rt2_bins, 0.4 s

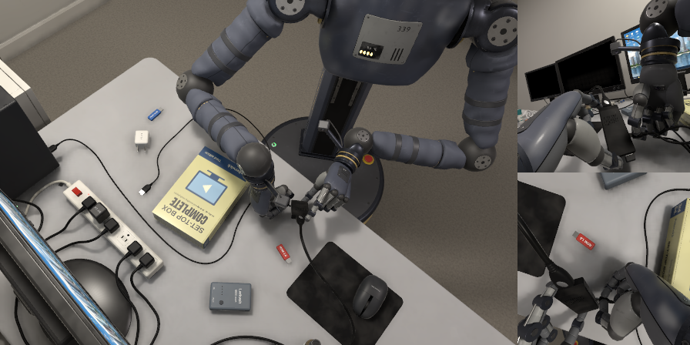R 415 -153 38, -36 67 -64, 51 -43 -74, 0, tips 17 37 106, 19 54 109, 7 45 62, -10 43 56, -22 42 50. L 431 -105 65, 60 -53 -60, -73 -6 -68, 61, tips 14 4 124, 15 -97 125, 7 -45 63, -10 -43 56, -22 -42 51. Base. Camera 880 -230 1028, -48 0 -88, -14 99 7

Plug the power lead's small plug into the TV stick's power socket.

0 127 128 129 128 128 128 255 128 128 128 128 128 128 128 128 128 128 128 128 128 128 128 128 128 128 128 128 128 133 128 128 128 128 128 128 128 128 128 128 128 128 128 128 128 128 128 128
